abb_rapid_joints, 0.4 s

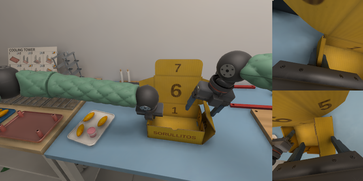R joints 88 55 -95 109 89 -66 48, 768 -222 924, 15 28 -95, 13 -96 -27, 88. L joints 81 26 -98 104 50 -78 89, 796 -22 826, 47 4 -88, 7 -100 0, 9. Torso joints 645. Camera 304 -144 1310, 78 30 -55, 30 -95 -9
T_ROB_R: MoveAbsJ [88.1,54.6,-95.0,109.1,89.1,-65.6,47.9], vmax, fine, tool0;
T_ROB_R: g_MoveTo 87.9;
T_ROB_L: MoveAbsJ [80.6,26.1,-98.3,103.8,49.6,-78.2,89.1], vmax, fine, tool0;
T_ROB_L: g_MoveTo 9.4;
Set_torso [644.6];

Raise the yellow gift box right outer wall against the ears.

T_ROB_R: MoveAbsJ [87.4,53.3,-93.9,109.3,93.3,-61.5,47.4], vmax, fine, tool0;
T_ROB_R: g_MoveTo 87.7;
T_ROB_L: MoveAbsJ [80.0,25.8,-99.1,103.6,46.7,-77.8,90.6], vmax, fine, tool0;
T_ROB_L: g_MoveTo 7.2;
Set_torso [641.8];
